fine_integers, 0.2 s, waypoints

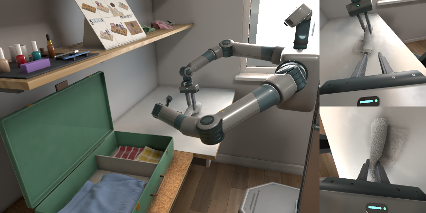R 655 -38 66, -17 3 -98, 98 -11 -18, 25. L 633 214 105, -1 -85 -52, -100 -2 6, 42. Base. Camera 38 1424 738, 48 -79 -38, -87 -49 -7
65486,-3845,6641,-22407,-19944,1675,2468,63345,21363,10483,16358,-15479,8522,4156,0,0,0

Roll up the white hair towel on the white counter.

64992,-3750,7930,-22633,-18592,2283,2441,63377,21639,11357,15627,-16385,9149,4307,-11,-5,0
